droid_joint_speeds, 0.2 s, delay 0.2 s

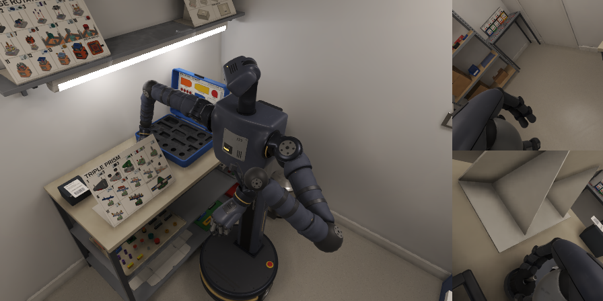R joints -39 96 -58 70 50 57 23, 149 -637 31, 1 1 -100, 87 49 1, 32, tips 13 22 124, 24 69 125, 6 69 125, -10 42 56, -22 42 51. L joints 58 54 -31 134 69 -100 41, 437 201 385, 0 0 -100, -94 34 0, 21, tips 15 -29 125, 24 -65 125, 7 -65 125, -10 -41 66, -21 -39 60. Torso joints 842. Base. Camera 880 552 1192, -61 -47 -64, -63 78 2

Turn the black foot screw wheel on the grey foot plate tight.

[0.12, 0.12, -0.22, 0.50, 1.14, -0.27, -0.15, 0.82, 0.008, 0.002, -0.001, 0.000, 0.000, 0.000, 0.000, 0.000, 0.000, 0.000, 0.000, 0.000, 0.000, 0.000, 0.000, 0.01, -0.01, -0.01, 0.00, 0.00, -0.01, 0.01, 0.78, 0.000, 0.000, 0.000, 0.000, 0.000, 0.000, 0.000, 0.000, 0.000, 0.000, 0.000, 0.000, 0.000, 0.000, 0.000, 0.000, 0.000, 0.000, 0.00]
